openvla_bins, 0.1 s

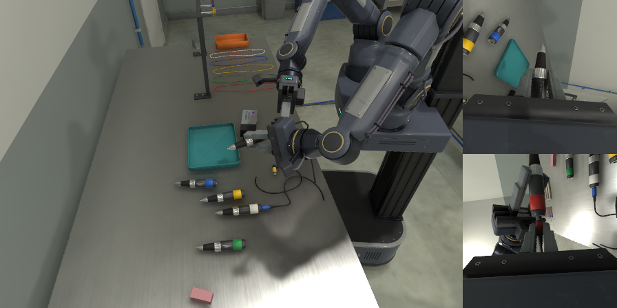R 133 -69 799, -17 90 -40, 9 41 91, 11. L 50 -32 787, -77 -8 64, -29 -84 -45, 25. Camera 1592, -5 -72 -70

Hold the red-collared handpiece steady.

126 129 128 128 128 128 0 128 128 128 128 128 128 0
